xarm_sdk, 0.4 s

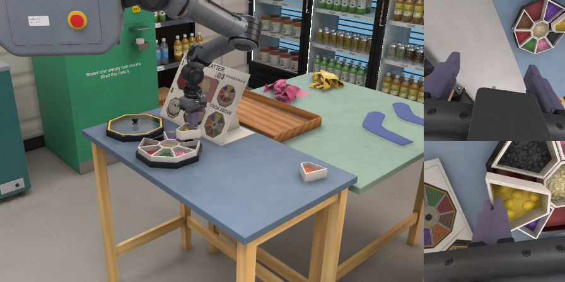R 362 -369 937, 1 0 -100, -54 84 -1, 2. L 314 -63 1288, 0 0 -100, 0 -100 0, 94. Base. Camera -1350 -278 1674, 90 -9 -42, -10 -100 0
right.set_servo_cartesian([361.7, -369.4, 937.0, -179.7, 0.2, -147.1])
right.set_gripper_position(23)
left.set_servo_cartesian([314.3, -63.0, 1288.0, 180.0, 0.0, 0.0])
left.set_gripper_position(850)
base.move(0.0, 0.0, 0.0)

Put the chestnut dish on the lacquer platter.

right.set_servo_cartesian([359.1, -366.8, 925.0, -179.7, 0.2, -147.1])
right.set_gripper_position(0)
base.move(0.0, 0.1, 0.0)
